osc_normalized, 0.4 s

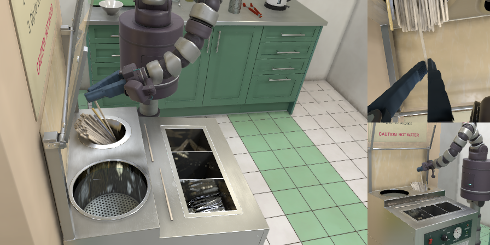R 458 -278 504, 2 -94 -34, 100 4 -3, 5. Camera 1455 -234 1153, -76 23 -60, 22 97 9

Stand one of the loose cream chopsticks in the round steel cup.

[-0.065, 0.051, -0.315, -0.016, -0.034, -0.040, 1.00]
